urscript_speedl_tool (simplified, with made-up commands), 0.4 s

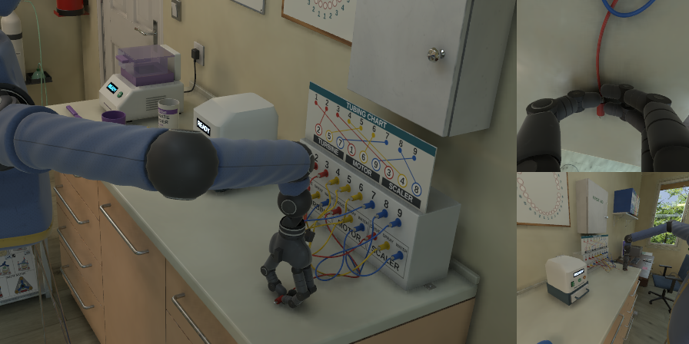R 119 1005 1396, 0 100 0, 72 0 -69, 1, tips 0 -14 158, 15 6 160, -15 12 160. Base. Camera 1909, 2 44 90, 100 -5 0

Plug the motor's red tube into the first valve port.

speedl(in_tool([-0.021, -0.024, -0.040, 0.01, 0.00, 0.17]), a=5)
rq_move(255)
set_thumb([0.000, 0.000, 0.000])
set_index([0.000, 0.000, 0.000])
set_middle([0.000, 0.000, 0.000])
set_base([0.000, 0.000, 0.000])
